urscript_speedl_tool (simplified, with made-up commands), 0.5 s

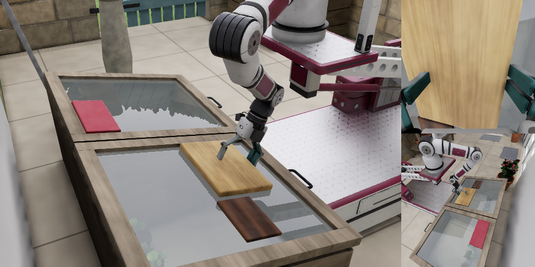R 102 777 1046, -41 89 -19, 80 45 40, 120. Camera 764, -1 54 84, 100 1 0

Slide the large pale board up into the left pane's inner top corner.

speedl(in_tool([0.006, -0.157, 0.039, 0.00, 0.00, 0.00]), a=5)
rq_move(0)
